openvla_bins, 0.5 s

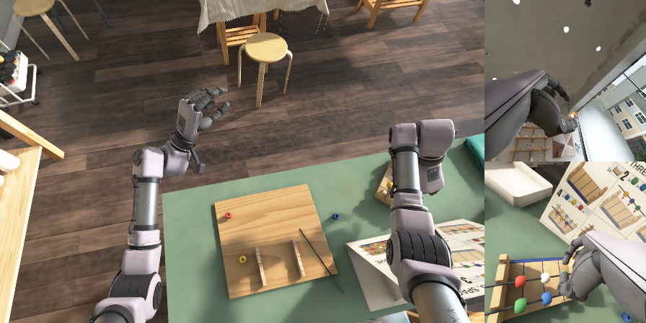R 556 66 753, 9 24 97, 36 90 -25, 5, tips 16 32 109, 22 61 110, 5 44 74, -11 40 66, -27 38 59. L -49 -159 586, 77 -60 23, 15 51 84, 23, tips 15 -20 124, 23 -72 125, 5 -44 74, -11 -40 66, -27 -38 59. Base. Head 0 65. Camera 806, 0 -43 -90

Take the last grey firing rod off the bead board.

128 124 119 128 128 128 15 128 128 128 128 128 128 128 128 128 128 128 128 128 128 128 128 128 128 128 128 128 61 128 128 128 128 128 128 128 128 128 128 128 128 128 128 128 128 128 128 128 128
